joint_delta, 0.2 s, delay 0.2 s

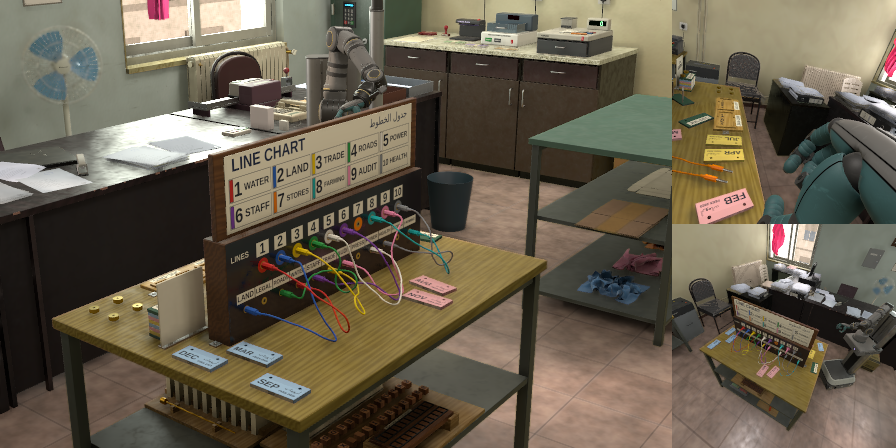R joints 9 -11 34 124 122 -56 -40, 458 42 283, 56 0 -83, 26 -95 17, 14, tips 13 21 90, 14 58 91, 6 37 62. Torso joints 553. Base. Camera 3332 -48 942, -95 2 -32, 2 100 -1

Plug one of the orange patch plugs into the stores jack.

R500500500500500501500501t500500500i500500500m500500500 B528423567
